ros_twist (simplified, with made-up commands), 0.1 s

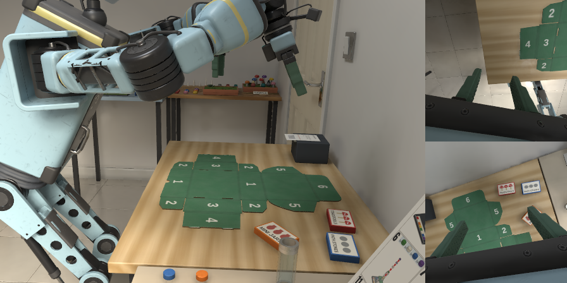R 622 -369 316, 41 -10 -91, -23 -97 0, 106. L 510 166 280, 0 0 -100, -45 -89 0, 52. Base. Camera 326 -1192 437, 12 95 -29, 99 -12 2

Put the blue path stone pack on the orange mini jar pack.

right_twist: {linear: {x: 0.017, y: -0.175, z: -0.185}, angular: {x: -0.04, y: 0.02, z: -0.09}}
right_gripper: {position: 0.105}
left_twist: {linear: {x: -0.090, y: -0.142, z: -0.159}, angular: {x: 0.02, y: -0.01, z: -1.11}}
left_gripper: {position: 0.019}
cmd_vel: {linear: {x: 0.000, y: 0.000}, angular: {z: 0.00}}
